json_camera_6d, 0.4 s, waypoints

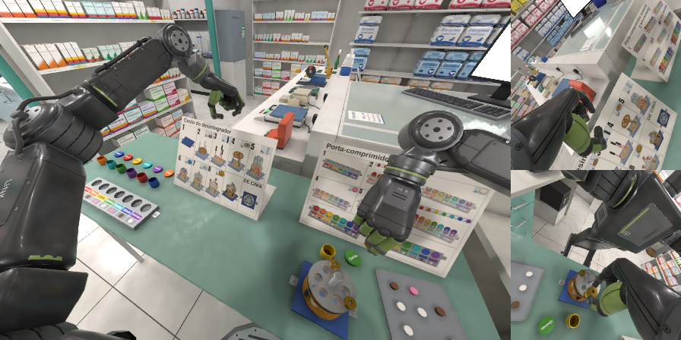R 242 147 349, 0 76 66, -60 53 -60, 9, tips 15 30 124, 15 63 125, 7 45 63, -10 43 56, -22 42 51. L -88 -166 547, 1 76 65, -87 32 -37, 16, tips 17 -25 107, 17 -69 108, 7 -44 74, -10 -41 66, -21 -39 60. Base. Camera 554, 0 -76 -65
{"right": {"position": [0.242, 0.147, 0.349], "rotation": [0.800, 0.391, -0.455, -0.601, 0.525, -0.603], "gripper": 0.009, "thumb": [0.015, 0.030, 0.124], "index": [0.015, 0.063, 0.125], "middle": [0.007, 0.045, 0.063], "ring": [-0.010, 0.043, 0.056], "little": [-0.022, 0.042, 0.051]}, "left": {"position": [-0.088, -0.166, 0.547], "rotation": [0.489, 0.568, -0.663, -0.873, 0.322, -0.367], "gripper": 0.016, "thumb": [0.017, -0.025, 0.107], "index": [0.017, -0.069, 0.108], "middle": [0.007, -0.044, 0.074], "ring": [-0.010, -0.041, 0.066], "little": [-0.021, -0.039, 0.060]}, "base": [0.000, 0.000, 0.000]}

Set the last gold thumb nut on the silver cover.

{"right": {"position": [0.166, 0.187, 0.347], "rotation": [0.979, 0.131, -0.153, -0.202, 0.641, -0.740], "gripper": 0.000, "thumb": [0.016, 0.038, 0.122], "index": [0.016, 0.057, 0.123], "middle": [0.007, 0.045, 0.063], "ring": [-0.010, 0.044, 0.055], "little": [-0.022, 0.042, 0.051]}, "left": {"position": [-0.088, -0.166, 0.547], "rotation": [0.489, 0.567, -0.663, -0.872, 0.322, -0.367], "gripper": 0.016, "thumb": [0.016, -0.025, 0.107], "index": [0.017, -0.068, 0.108], "middle": [0.007, -0.044, 0.073], "ring": [-0.010, -0.040, 0.066], "little": [-0.021, -0.039, 0.060]}, "base": [0.000, 0.000, 0.000]}
